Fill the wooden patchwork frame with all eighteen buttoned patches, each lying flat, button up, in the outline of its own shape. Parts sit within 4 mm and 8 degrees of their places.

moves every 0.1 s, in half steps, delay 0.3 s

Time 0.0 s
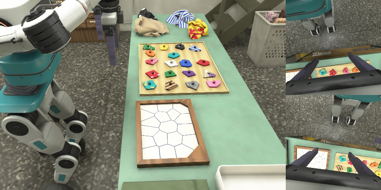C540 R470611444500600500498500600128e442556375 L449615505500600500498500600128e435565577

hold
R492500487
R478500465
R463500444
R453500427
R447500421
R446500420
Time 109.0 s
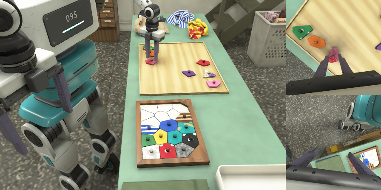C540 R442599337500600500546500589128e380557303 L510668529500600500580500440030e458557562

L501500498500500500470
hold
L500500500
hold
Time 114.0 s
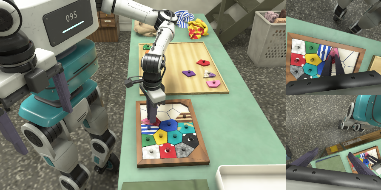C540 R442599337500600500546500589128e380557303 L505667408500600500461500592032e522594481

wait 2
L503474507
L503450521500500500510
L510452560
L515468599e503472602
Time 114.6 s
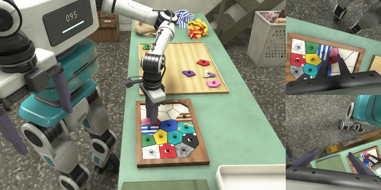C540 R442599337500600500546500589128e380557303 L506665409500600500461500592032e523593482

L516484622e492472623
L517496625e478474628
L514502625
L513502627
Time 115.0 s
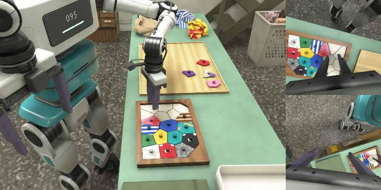C540 R442599337500600500546500589128e380557303 L508657427500600499461501592042e523587502

L510500628
L508500627
L508500627
L507500628503498499500
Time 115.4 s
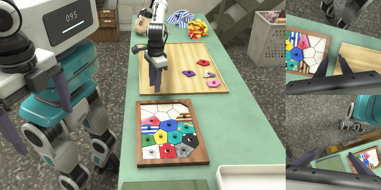C540 R442599337500600500546500589128e380557303 L511657455500600499461501592042e512581530

L504500629
L501500626
L501500626
L500500628e388452540
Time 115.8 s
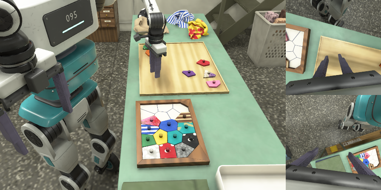C540 R442599337500600500546500589128e380557303 L512657486500600500461500592042e489569552

L495500628
L497500626
L495500628
L494500626e431472502
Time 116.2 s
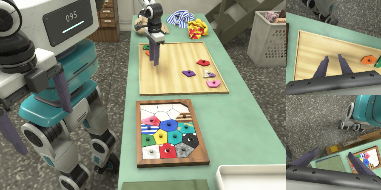C540 R442599337500600500546500589128e380557303 L511657514500600500461500592042e465558561

L489504626e440486500
L489508619500500500500
L491518591
L496526560
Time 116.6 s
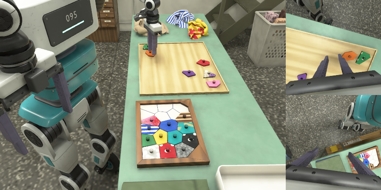C540 R442599337500600500546500589128e380557303 L509658542500600500460500592042e449552562

L497520529
L499506509
hold
hold
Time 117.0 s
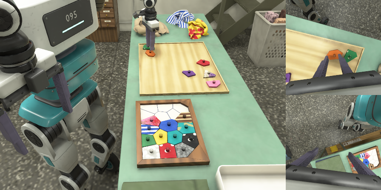C540 R442599337500600500546500589128e380557303 L508662553500600499460501592042e447552562

L501516498
L501530498502498501488
L500532500
L500526500500500500500
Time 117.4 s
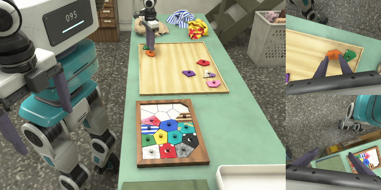C540 R442599337500600500546500589128e380557303 L508663553500600500460500592042e447552562

L500514500
hold
L500500500
L500500500500500500470
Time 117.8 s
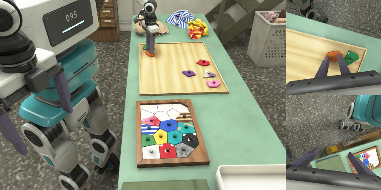C540 R442599337500600500546500589128e380557303 L508668553500600500460500592030e451553562

hold
hold
hold
hold
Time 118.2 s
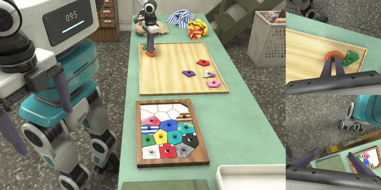C540 R442599337500600500546500589128e380557303 L508668553500600500460500592013e451553562

hold
L499472497500502500500
L502446489500508500500
L509438455500528500500e482490498
L519446419500550500500e503498499
L525466399500564500500e533508501
L525488389499572502500e557518502
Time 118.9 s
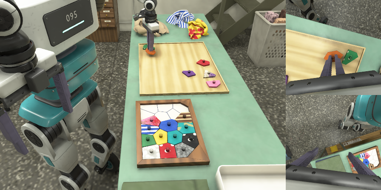C540 R442599337500600500546500589128e380557303 L509659549500600500469500595013e447551562

L527498385500574500500e570528500
L527500385500574500500
L525500384497572501500
L525500384497572501500
